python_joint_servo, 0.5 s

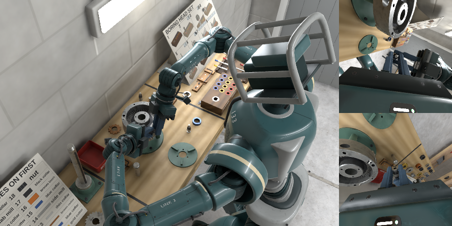R joints 88 20 -87 105 -90 67 27, 393 74 200, 1 43 -90, -85 47 22, 17. L joints 91 63 -105 114 -37 40 25, 406 102 208, -1 -87 -50, 15 -49 86, 15. Torso joints 386. Base. Camera -70 725 1219, 35 -55 -76, -85 -53 0
right.servo_j([1.532, 0.341, -1.511, 1.841, -1.572, 1.177, 0.473])
right.gripper.move(0.017)
left.servo_j([1.594, 1.101, -1.829, 1.981, -0.637, 0.706, 0.442])
left.gripper.move(0.015)
torso.move(0.386)
base.move(0.000, 0.000, 0.000)

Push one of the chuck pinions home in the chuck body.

right.gripper.move(0.000)
left.gripper.move(0.034)
